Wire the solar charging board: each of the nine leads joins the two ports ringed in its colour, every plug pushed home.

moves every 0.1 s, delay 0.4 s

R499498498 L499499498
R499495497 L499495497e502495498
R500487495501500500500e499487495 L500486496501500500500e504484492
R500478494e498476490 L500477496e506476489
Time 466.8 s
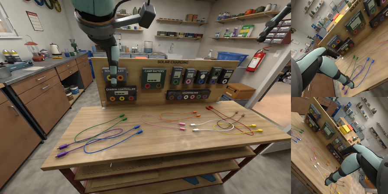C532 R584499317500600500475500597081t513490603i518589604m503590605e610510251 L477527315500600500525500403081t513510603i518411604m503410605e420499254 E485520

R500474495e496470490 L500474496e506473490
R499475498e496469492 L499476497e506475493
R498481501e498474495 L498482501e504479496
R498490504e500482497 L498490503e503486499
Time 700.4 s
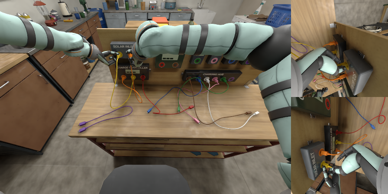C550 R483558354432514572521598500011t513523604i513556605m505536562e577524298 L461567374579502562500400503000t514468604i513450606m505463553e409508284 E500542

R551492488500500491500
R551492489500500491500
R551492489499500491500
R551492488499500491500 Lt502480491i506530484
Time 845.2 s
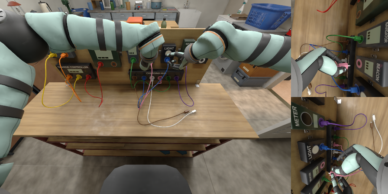C550 R523561355432518571525597499013t513522604i513557605m505537562e607533283 L504569360540541582549415519001t513471604i515452606m506462553e434520299 E500542

R497499499 Lt501489497i502510496
hold
Li502511496
hold
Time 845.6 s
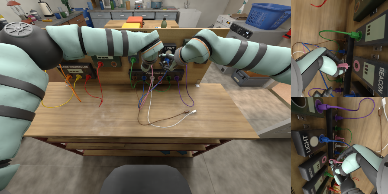C550 R516564357431512571517599500013t513522604i513557605m505537562e603538288 L505575366539541582549415519002t513472604i513453605m506462552e437526301 E500542

hold
hold
hold
hold
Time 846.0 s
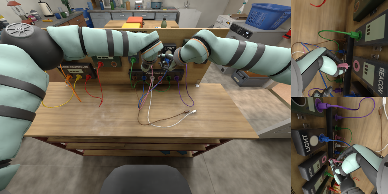C550 R515564358431512571517599500013t513522604i513557605m505537562e602538289 L505575367540541582549415519002t513472604i514453605m506462552e437526301 E500542

L499498498
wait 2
R497501504 L496497504498507499500
R495505509 L494496509496513499500
R493507511 L494497508497509500500
R494507511 L497498505
R496508507 L499498504
R497510504 L500498504
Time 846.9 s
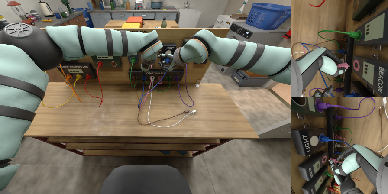C550 R514564359431512571517599500013t513522604i513557605m505537562e601539290 L504574368545543578550415517002t513472604i514452605m506462552e434527301 E500542

R498512501 L500498504
R499512500 L500498504
R499507499 L500498503t503489496m500500501
Lt503487495i502514494
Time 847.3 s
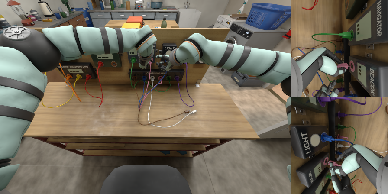C550 R513568363431512571517599500013t513522604i513557605m505537562e599541292 L503574370549544575551416516002t513472604i514452605m506462552e435528301 E500542

Lt504484494i503516493
Lt504482493i504519491
Lt504480492i504521490
Lt504478491i503524488
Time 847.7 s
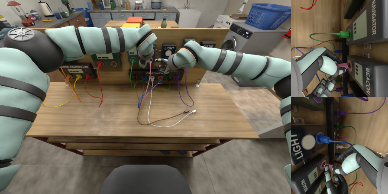C550 R512573364431512571517599500013t513522604i513557605m505537562e598544293 L504574372549544575551416516002t512472604i514452605m506462552e436528302 E500542

L499498501t505477489i505524487
hold
hold
R499499500
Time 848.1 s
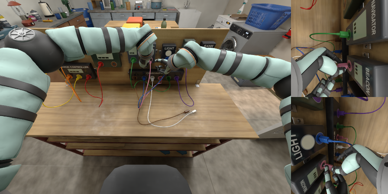C550 R512573364431512571517599500013t513522604i513557605m505537562e598544293 L504574373549544575551416516001t513471604i513452605m506462553e436529302 E500542

hold
hold
hold
R493500502t500505500i500495500e493498504
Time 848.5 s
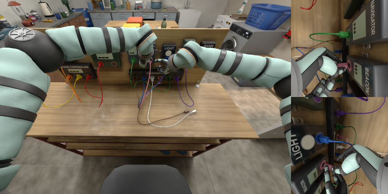C550 R512573364431512571517599500013t513522604i513557605m505537562e598544293 L504574373549544575551416516001t513470603i513452605m506462553e436529302 E500542

R486501505
R483501506i500494500
R484502505t500504500i500494500
R490500503t500503500i500494500
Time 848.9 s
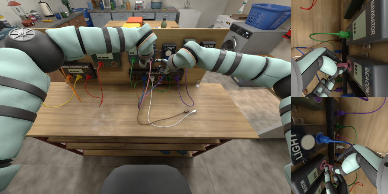C550 R512573365431512571517599500013t513522604i513557605m505537562e598544293 L504574373549544575551416516001t513470603i513452605m506462553e436529302 E500542

Rt500504500i501494500
Rt500504500i501494499
Rt500504500i501494499
Rt500501500i500496499
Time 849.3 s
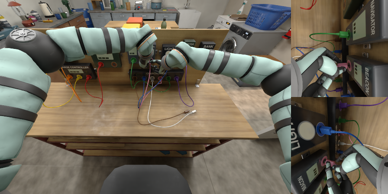C550 R506575367431512571517599500004t513527604i513550606m505537562e592545297 L504574373549544575551416516001t513470603i513452605m506462553e436529302 E500542

Rt501507497i502491497m500500499
R500499501t501513495i502486494m500500497
R500499503t501516494i503483493 L499499502
R500498505t501514495i503486494m500500497
R500498506t502514495i503485493m500500497 L499498503
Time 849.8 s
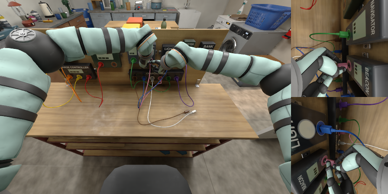C550 R505575367431512571517599500000t513530605i514545606m505537562e592545297 L504574373549544575551416516001t513470603i513452605m506462553e436529302 E500542

R500498508t502515495i503483493
R499498510m500500497 L499498503t504479491i505525487
R499498510 L499498503
R499498511
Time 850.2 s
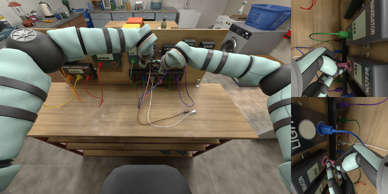C550 R506575368431512571517599500000t512532604i514544605m505537559e591545298 L504574373549544575551416516000t513470603i513452605m506462553e436529303 E500542

R498498512t502516494i503483492m500500498 L498498502
R498498511 L498498501
R499497511 Lt500480491
Rm500501498
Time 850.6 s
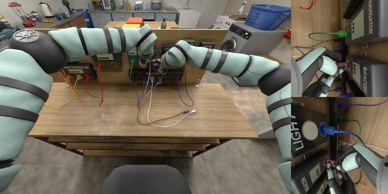C550 R506574370430512571517599500000t512532604i514543606m505537556e591545298 L504574375549544575551416516000t515469603i513451605m506462553e437529303 E500542

hold
hold
R498499504t502511495i503484493m500500501 L498499499t500490497i502514495
R498500498t501502498i501495497m500499504 Lt501500500i500501500
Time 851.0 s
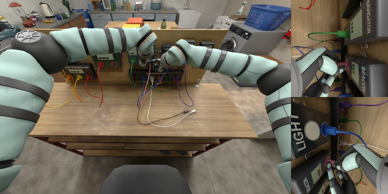C550 R506574371430512570517599499000t512533604i514544606m506537554e590545299 L504574375549544575551416516000t516469603i513451606m506462553e438530304 E500542

R498500498t499491501i499508500m500499508 L498499498t500501500i500499500
R500498498t499488501i499513500 L497497497t500501500i500498500
R508493498t499486502i499515500m500500503 L492490492t500502499i500498499
R517489495t499491501i499513500m500500502 L486482485t501502500i500498500
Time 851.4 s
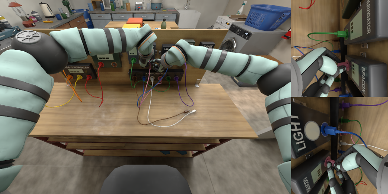C550 R506575370430512571517599500000t514535603i514544606m505538553e590545298 L504574375549544575551415516001t515470603i513451606m506462553e438530303 E500542

R523484481t500497500i500505500m500500502 L482473474t499504500i500497499m500501503
R526482466500500499500i499500500 L478469466t499504501
R528487460498503494500t500501500i500497500 L472470464500501501500t498504501m500501506
R529496461495506489500 L465474468500502502500t498503501i500499500m500500503
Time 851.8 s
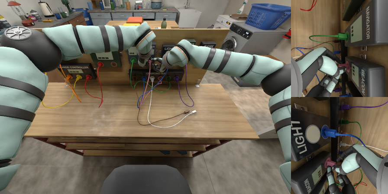C550 R508574369431512571517599500011t513523604i513556605m506537560e592544296 L502572372549544575551416516005t515471603i513446606m506462553e435528301 E500542

R529507465493510483500 L456481475501503502500
R528515467491513477500 L450486480501504503500m500500502
R528519468490514475500 L447489482501504504500i500501500
R529519468490514475500 L447489483501504504500
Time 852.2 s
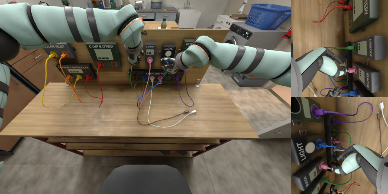C550 R522569354435519574525597496013t513522604i513557605m506537562e606537286 L489559357550544575552416514010t514476604i513444605m506463558e417517294 E500542

R530519468490515474500 L448489482502504504500m499500502
R530520468490515474500e480481509 L449488481502504504500
R530520468490515474500 L448488482501503504500m500500502e466502461
R530520468490515474500 L448489483501503504500m500500502e470502459
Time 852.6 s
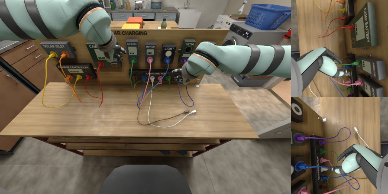C550 R535577342458544579550584480012t513522605i513557605m506537562e606530284 L470554350552544573556418509011t513477604i513444605m506463559e402515284 E500542

R529521469490515475500 L450489483502504504500
R529522469490515475500 L456490484502504504500
R530522469490515474500 L474493490
R531522470491514475500
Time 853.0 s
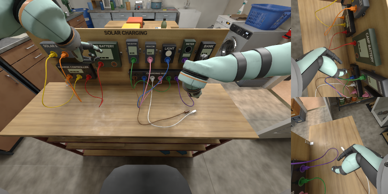C550 R550586328496564577570556457012t513522605i513557605m506537562e599523287 L448549342553545572561421504011t513477604i513444605m505464561e385515268 E500542

R528520474492513478500 L501499500
R523516479493511482500
R514509487496506489500
R505502494
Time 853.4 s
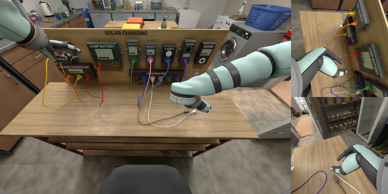C550 R566598314541567562573517434012t513522605i513557605m506537562e587523295 L433547337555545570564423499010t513477604i513444605m505464562e376518253 E500542

R501499497500501499500
hold
hold
hold
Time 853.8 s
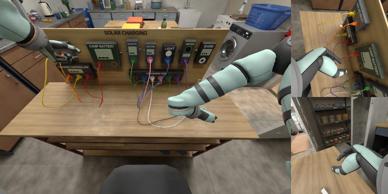C550 R572602307558562553568501426012t513522605i513557605m506537562e581527298 L433547337554546570564424500010t513477604i513444605m505464562e376518252 E500542

R501499500 L502498500
R502499499 L503498500
R502499499
hold
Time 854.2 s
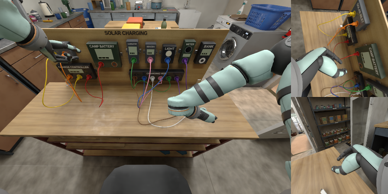C550 R572602307558561553567500426012t513522605i513557605m506537562e581527298 L433547337554545571564424500010t513477604i513444605m505464562e376518253 E500542

hold
hold
B500507500
B501521500
R497498499 B501536500
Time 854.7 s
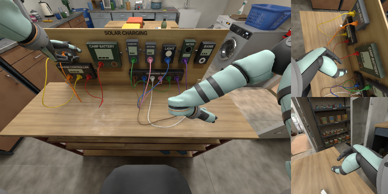C550 R573602308558561553567500426012t513522605i513557605m506537562e581527298 L433547338554545571564424500010t513477604i513444605m505464562e376518253 E500542

B501546500
B501551500
B501549500
B501539500
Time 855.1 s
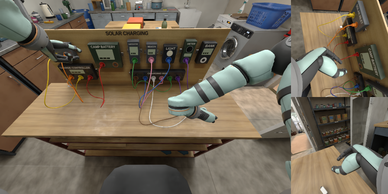C550 R571603308558562553567501426012t513522605i513557605m506537562e580527298 L433546338554546571565424499010t513477604i513444605m505464562e374518253 E500542

B501524500
B500509500
hold
hold
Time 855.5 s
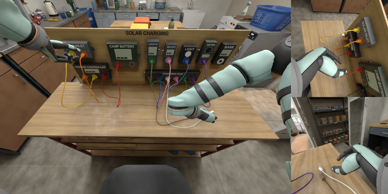C550 R574602308559561553567500426012t513522605i513557605m506537562e585528298 L434547338555545571564423500010t513477604i513444605m505464562e379518253 E500542

hold
hold
hold
hold
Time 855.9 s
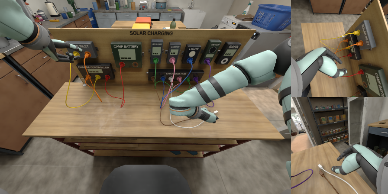C550 R573603307558562553567501426012t513522605i513557605m506537562e582528298 L434546338554546570565424499010t513477604i513444605m505464562e376517254 E500542

hold
hold
hold
R508511506
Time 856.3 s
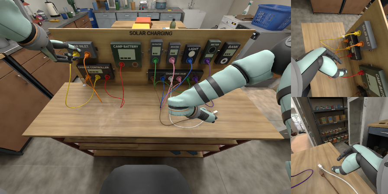C550 R573602308559561553567500426012t513522605i513557605m506537562e582528298 L433547338555545570564423500010t513477604i513444605m505464562e377518253 E500542

R514523513
R515523513
R513517510
R508510505
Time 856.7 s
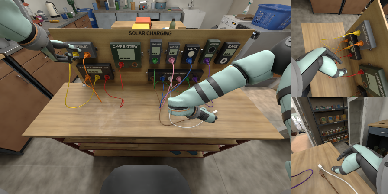C550 R573603308558562553567501426012t513522605i513557605m506537562e581528298 L433547338554545571564424500010t513477604i513444605m505464562e376518253 E500542

R504504502
hold
R501499499
hold
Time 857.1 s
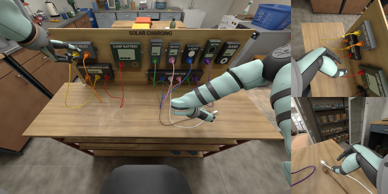C550 R579612313559562553567500426012t513522605i513557605m506537562e583534299 L433547338554545570564424500010t513477604i513444605m505464562e376518253 E500542

hold
hold
hold
R500498498
hold
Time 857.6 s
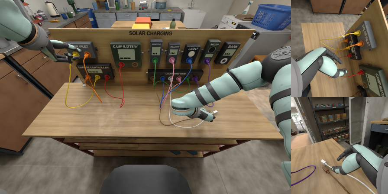C550 R579613314558562553567500426012t513522605i513557605m506537562e584535299 L433547338554545570564424500010t513477604i513444605m505464562e376518253 E500542

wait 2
R512510509500501500500
R522521518
R522522518500501500500
R518519514
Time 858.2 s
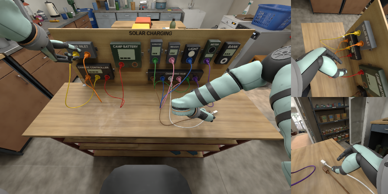C550 R579613314558561553567500426012t513522605i513557605m506537562e584535299 L433547338554545571564424500010t513477604i513444605m505464562e376518253 E500542

R512517509
R507513504
R503507501
hold
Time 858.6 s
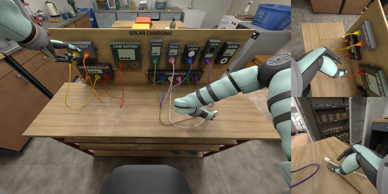C550 R586620320560561552566500425012t513522605i513557605m506537562e586540299 L433547338554545570564424500010t513477604i513444605m505464562e376518253 E500542

hold
hold
hold
hold
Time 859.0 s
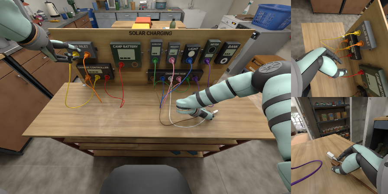C550 R589626323560561552566500425012t513522605i513557605m506537562e587545299 L433547338554545571564424500010t513477604i513444605m505464562e376518253 E500542

L500498498
Ri499500501
hold
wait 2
Rt500503500i500495500
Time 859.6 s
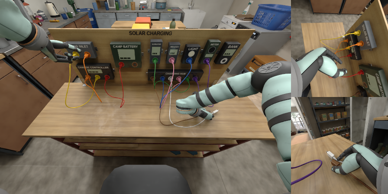C550 R589626323559561552566500425012t513522605i513557605m506537562e587545299 L433547338554545570564424500010t513477604i513444605m505464562e376518253 E500542

Rt500505500i501492500
Rt500505500i501492499
Rt500505500i501491499
Rt500505500i501492499
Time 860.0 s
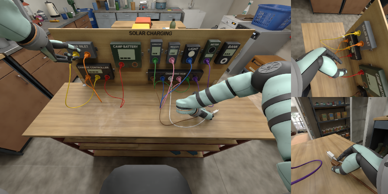C550 R589626323559561552566500425012t513522605i513556606m506537562e587545300 L433547337554545571564423500010t513477604i513444605m505464562e376518253 E500542

Rt500506499i501492498
Rt501517494i503481493m500500498
Rt503527488i505472486m500500497
R500498499t503529487i505471485
